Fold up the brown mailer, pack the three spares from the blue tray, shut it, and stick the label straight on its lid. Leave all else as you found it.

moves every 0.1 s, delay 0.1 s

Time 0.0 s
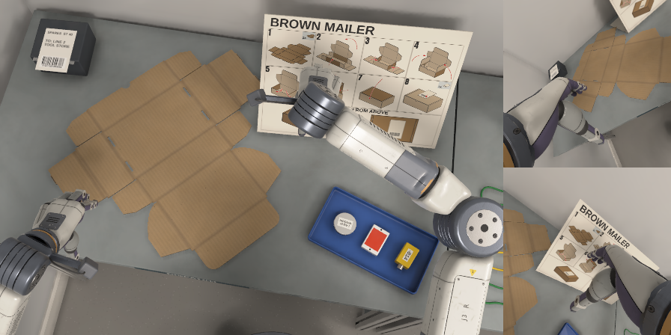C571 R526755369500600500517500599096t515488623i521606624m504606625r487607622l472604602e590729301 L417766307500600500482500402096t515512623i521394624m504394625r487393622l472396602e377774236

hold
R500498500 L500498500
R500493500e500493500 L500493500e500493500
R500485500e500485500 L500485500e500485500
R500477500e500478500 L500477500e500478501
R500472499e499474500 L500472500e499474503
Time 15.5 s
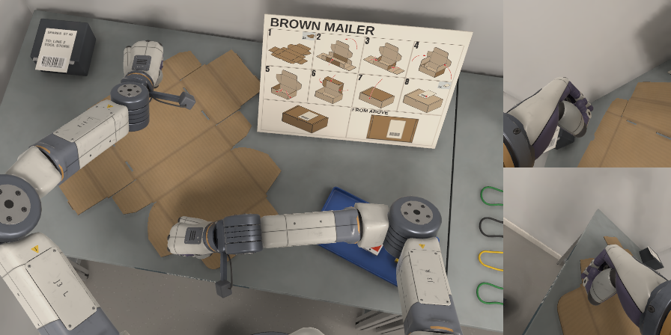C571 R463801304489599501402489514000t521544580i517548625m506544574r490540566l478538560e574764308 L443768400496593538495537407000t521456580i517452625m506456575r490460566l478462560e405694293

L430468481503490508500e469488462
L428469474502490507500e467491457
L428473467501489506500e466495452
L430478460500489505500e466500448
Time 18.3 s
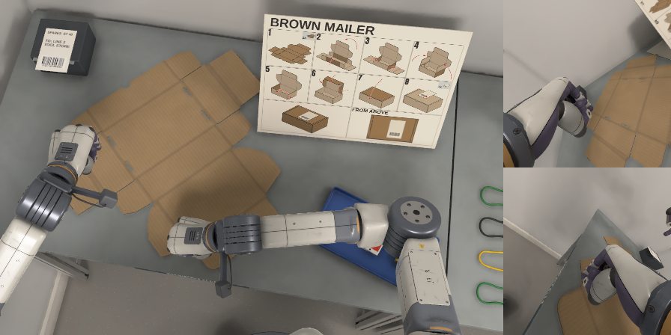C571 R463801304489599501402489514000t521544580i517548625m506544574r490540566l478538560e574764308 L421763351504594534490534407000t521456580i517452625m506456575r490460566l478462560e375749243

L522510536
L529513545502500500500
L530513546
L529512544502500500500
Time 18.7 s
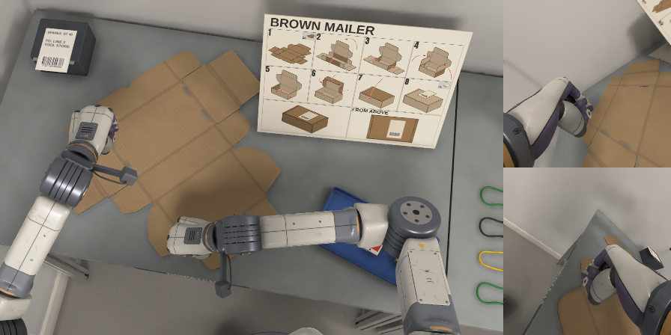C571 R463801304489599501402489514000t521544580i517548625m506544574r490540566l478538560e574764308 L431767366504593535490536407000t521456580i517452625m506456575r490460566l478462560e386763261

L528511544
L528513544502500500500
L527513545
L527513545502499500500
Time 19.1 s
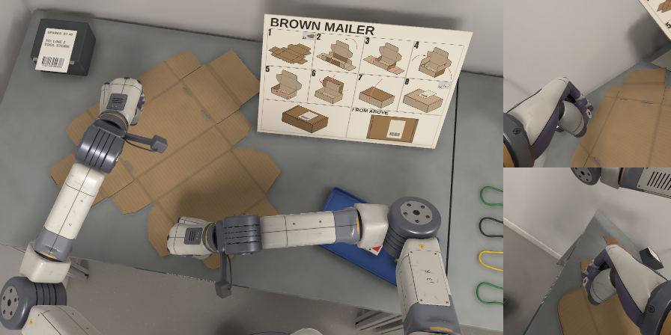C571 R463801304489599501402489514000t521544580i517548625m506544574r490540566l478538560e574764308 L443773386504593537490537408000t521456580i517452625m506456575r490460566l478462560e400770277

L528513545502499500500
L528513544503500500500
L527513544
L527513544502500500500
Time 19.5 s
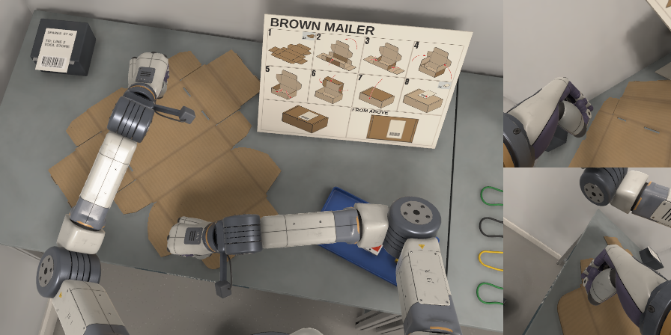C571 R463801304489599501402489514000t521544580i517548625m506544574r490540566l478538560e574764308 L455777404504592539490539409000t521456580i517452625m506456575r490460566l478462560e415771290

L527514545502499499500
L527514545
L525518542502499500500
L522526536502500500500
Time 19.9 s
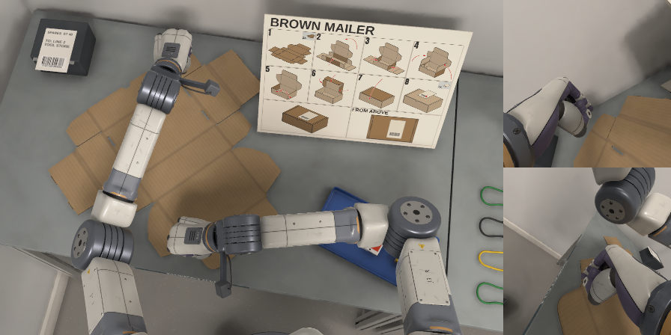C571 R463801304489599501402489514000t521544580i517548625m506544574r490540566l478538560e574764308 L466783421504591541490541409000t521456580i517452625m506456575r490460566l478462560e431766302

L515538528
L507548516
L501548506
L498532500
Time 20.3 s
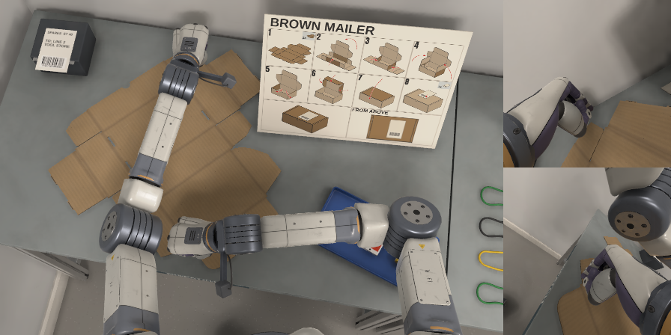C571 R463801304489599501402489514000t521544580i517548625m506544574r490540566l478538560e574764308 L469800427504591541490542410000t521456580i517452625m506456575r490460566l478462560e442765305

L498512499
hold
hold
R500510501 L499510501
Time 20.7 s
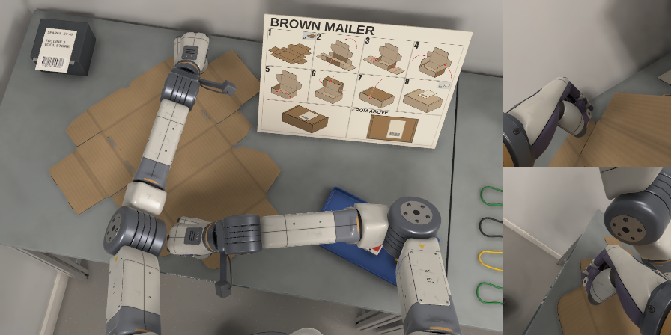C571 R463801304489599501402489514000t521544580i517548625m506544574r490540566l478538560e574764308 L469801427504591542490542410000t521456580i517452625m506456575r490460566l478462560e443766305

R499518502501500499500 L498518502
R499519501 L498519501
R499512500 L499512501
R500508500 L499508500
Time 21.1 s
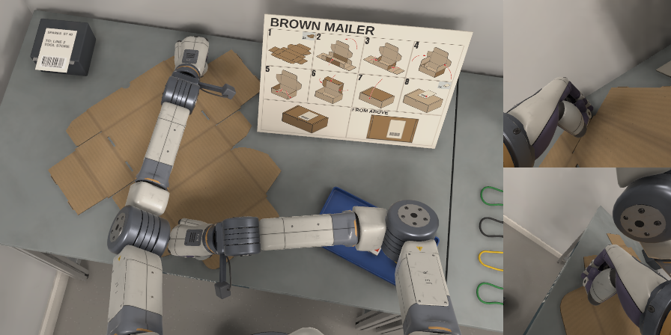C571 R463807304490600502401490514000t521544580i517548625m506544574r490540566l478538560e574766306 L468808427505591542490542410000t521456580i517452625m506456575r490460566l478462560e444767305

R500507500 L500507500
hold
R501504500
L500504500
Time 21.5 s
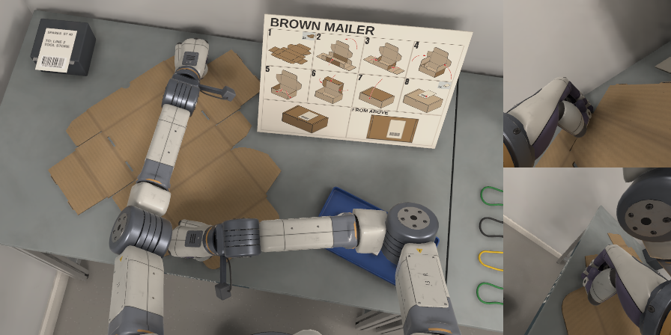C571 R463808304490599502402489514000t521544580i517548624m506544574r490540566l478538560e574767306 L468808427504591542490542410000t521456580i517452625m506456575r490460566l478462560e445766305

hold
hold
R502503503 L499503497
R503503505 L499503494
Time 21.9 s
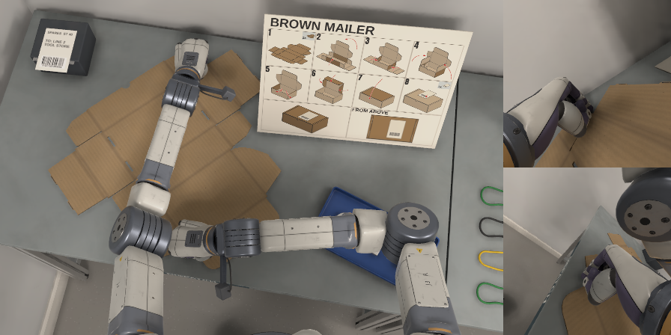C571 R463808304490599502402489514000t521544580i517548625m506544574r490540566l478538560e574767306 L468809426505591542490542410000t521456580i517450625m506456575r490460566l478462560e445767305

R504503507 L498502492
R505503507 L497502492i500503499
R506503505 L492502494
R509503502500501500500e509497501 L485502496499500500500i501503499
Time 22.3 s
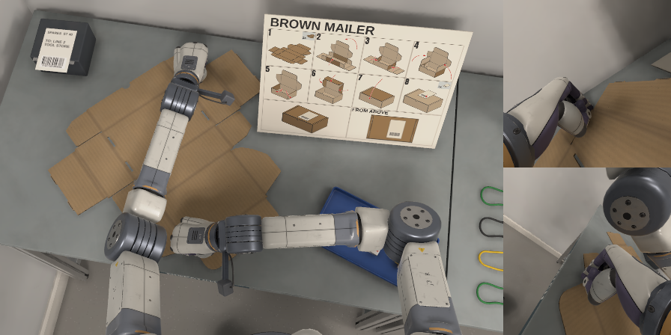C571 R464808306490599502402489514000t521544580i517548625m506544574r490540566l478538560e576766306 L467809424505591542490542410000t521456580i517451625m506456575r490460566l478462560e441770302

R512503499e512498500 L474502497498500500500
R515503498500502499500 L466502496497500500500i501503499
R515503498500502499500 L463502494496500501500i500504499e474495495
R515503499500502499500 L463502493e474495494
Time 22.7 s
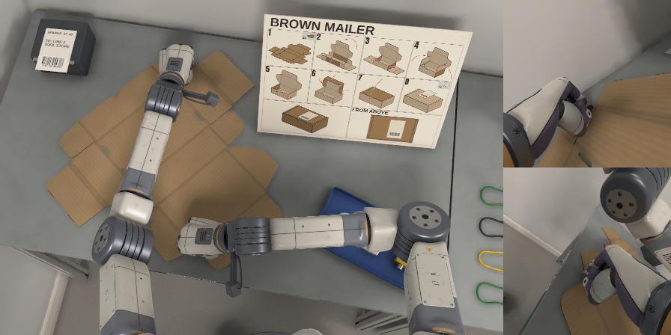C571 R469808305489599503402489516000t521544580i517549625m506544574r490540566l478538560e580766306 L456808422504592539490540409000t521456580i517450625m506456575r490460566l478462560e434770301

R513503500499502499500 L463502492497500500500i500505498
R512503501 L464502491497500500500
R510503502500502499500i500499500 L464502489497501500500
R509503503 L464502488i500501500
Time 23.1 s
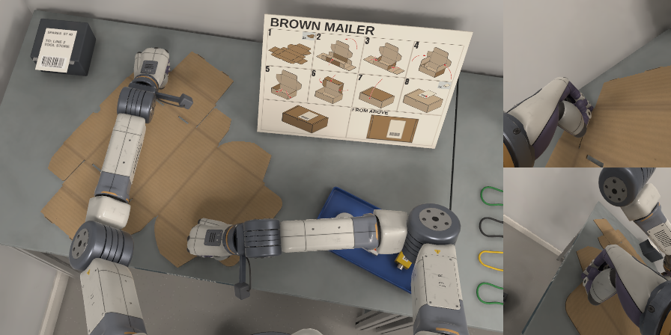C571 R473808305490599502402489518000t521544580i517547624m506544574r490540566l478538560e585766305 L442808419504593536490537407000t521456580i517453624m506456575r490460566l478462560e424768298

R508502503500502500500 L464502488498502500500
R508502504 L464502487498502500500
R509502504500502499500 L465502486498502500500
R510502505500502499500i500502501 L466502484
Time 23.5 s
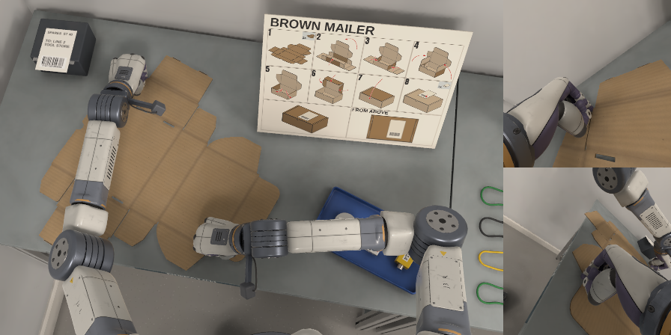C571 R476808306489599503403489520000t521544580i517546624m506544574r490540566l478538560e588766304 L428808414505594534488535407000t521456580i517453624m506456575r490460566l478462560e415768293

R511502505500502499500 L467502482499502500500
R512502506500503500500i500502501 L468502480500502500500
R513503506500503500500 L468502479500502500500
R512503507500503499500 L470502479500502500500
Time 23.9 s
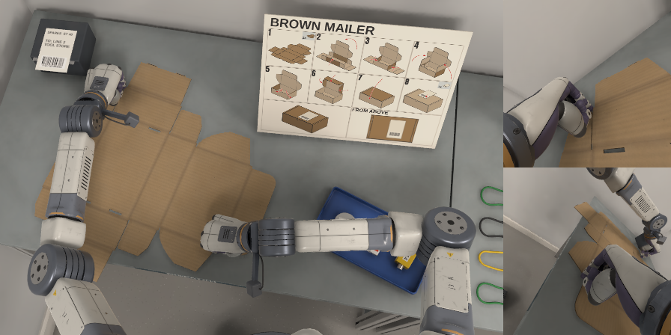C571 R481808308489599503403489523000t521544580i518547624m506544574r490540566l478538560e592766302 L414808405506594534485535407000t521456580i517452624m506456575r490460566l478462560e406768286

R510502507500503499500i499502501 L475502483
R507502506 L482502487
L490502493499501500500
R502503503500501499500i499501500
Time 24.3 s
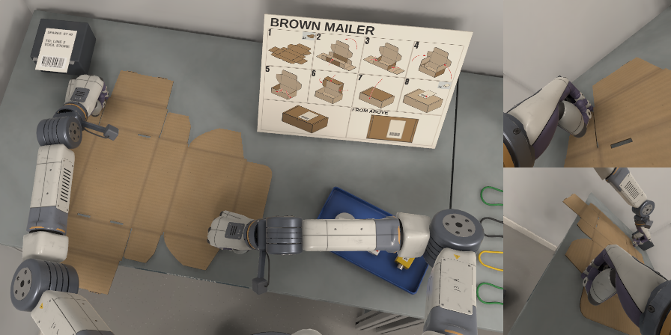C571 R483808309490599503404489525000t521544580i517548625m506544574r490540566l478538560e594766302 L407808400506594534484534408000t521456580i517452624m506456575r490460566l478462560e401768281

hold
Ri499502501
Ri499503501
R502503503 L497502498i500501500
R504503505500502500500i499502501 L490502493
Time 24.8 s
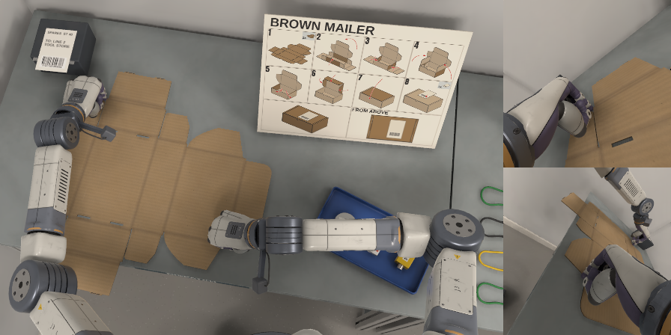C571 R483808309490599503404489526000t521544580i517548625m506544574r490540566l478538560e594766302 L407808400506594534484534407000t521456580i517452625m506456575r490460566l478462560e401767281

R506503509500503500500 L481502486
R507503511500505499500i500501500 L472502478
R507503515500506499500 L467502474
R506502518500507499500 L466502472i500503499
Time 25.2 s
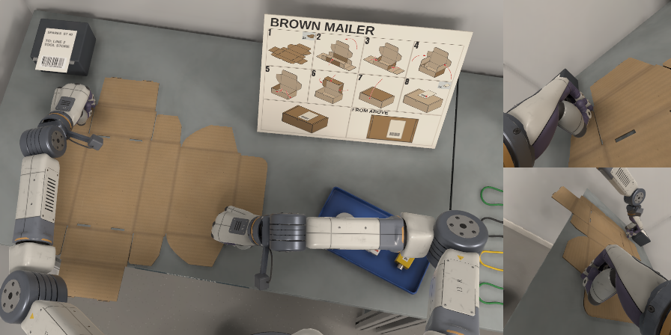C571 R485808313490599504406489531000t521544580i518546624m506544574r490540566l478538560e596766301 L397808393506594534484534407000t521456580i517451625m506456575r490460566l478462560e394767273

R506502523500508500500i499503501 L466502472e480493474
R506502531500510500500i499503501 L465502473
R505502538500512500500 L464502474
R504502543501514501500i499504501 L466502475
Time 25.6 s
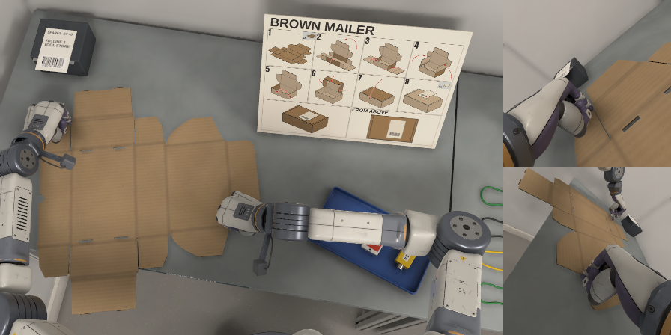C571 R488808326490599505411489545000t521544580i518545624m506544574r490540566l478538560e596766301 L382808381506594534484534407000t521456580i517452624m506456575r490460566l478462560e387764264

R502502544502516502500 L469502476i500502499
R501502544502516502500e492503501 L474502478500501500500
R499502544502516502500e489503502 L477502480500502500500
R498502545503517503500i499505502e486504502 L480503481500503500500
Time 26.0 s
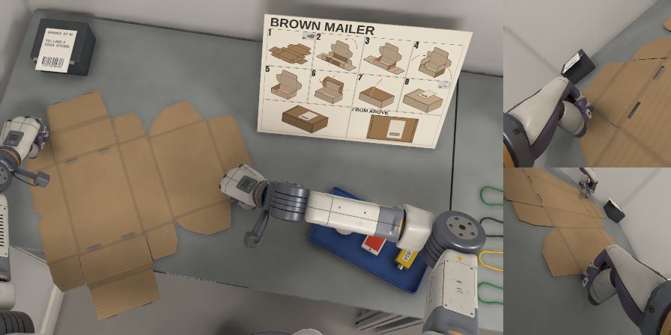C571 R488808341489599509422485560000t521544580i518545624m506544574r490540566l478538560e593767302 L373808373506594534483535408000t521456580i517453624m506456575r490460566l478462560e384763257

R496502544503517503500 L482503482499504500500i500501500
R494502544503517503500i499506502 L484503481499505500500
R493503543504517503500i498506502 L487502482499505500500
R494503543504517503500i498507502 L490502482499504500500i500503499
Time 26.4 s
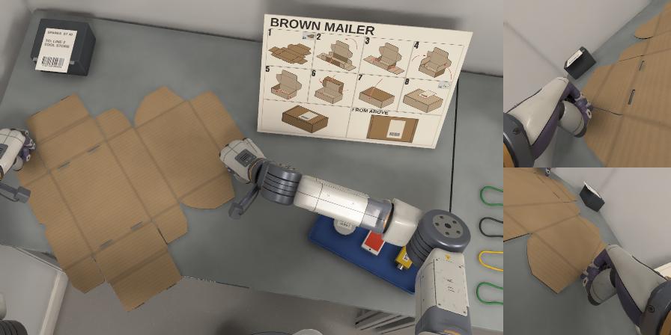C571 R486808360487598517440478577000t521544580i517547624m506544574r490540566l478538560e585769303 L366808365508594533477534409000t521456580i517452625m506456575r490460566l478462560e382762253

R495503543505517503500 L495502481499504500500
R496503544505517502500e472503503 L500502479499504500500
R495503543506517502500e470501503 L505502475498505500500
R494503543506516502500i499504501e468500502 L510502469498506500500
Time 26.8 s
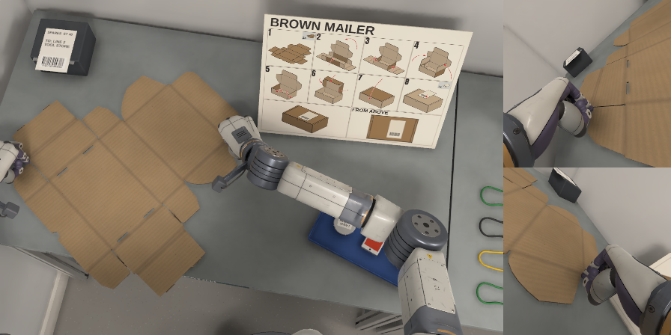C571 R484808378488596526460471587000t521544580i517550625m506544574r490540566l478538560e575770304 L366808355510595531471533410000t521456580i517453624m506456575r490460566l478462560e380760245

R494503539507514503500e469500501 L515502465498507501500
R496503535506513502500 L521502464497508501500
R498503530506510502500i499503501 L526502465497508500500i500501500e491479469
R498503526505508501500e479494502 L529502466497508500500
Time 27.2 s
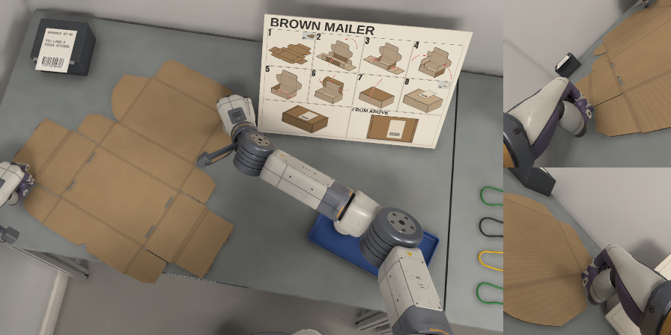C571 R483808391490593535475463590000t521544580i517550625m506544574r490540566l478538560e563770304 L374808341511595528462530412000t521456580i517454624m506456575r490460566l478462560e376753232

R499503521505505501500i499502500e485491504 L529502467497508500500
R499503516504504501500e489491504 L529502467498508500500i500499500
R499503511503503501500e492493503 L530502467498507500500
R499503508502503500500i499500500e493494503 L531502466498507500500
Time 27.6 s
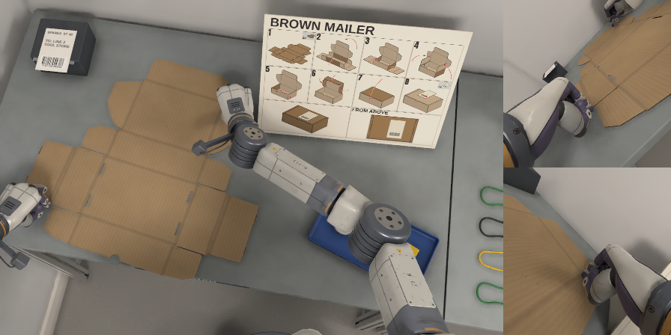C571 R483808397491591540480459589000t521544580i517550625m506544574r490540566l478538560e559766306 L386808328513596524453527416000t521456580i518455624m506456575r490460566l478462560e375749221

R499503506e495494503 L530502467498507501500
R498503505i500499500e496494502 L529502468499506501500
R497503503500500500500i499505502e497494502 L530501468499506500500i499498501e512510469
R496503501500499500500i499504501e498494503 L531501467498505500500e517519468
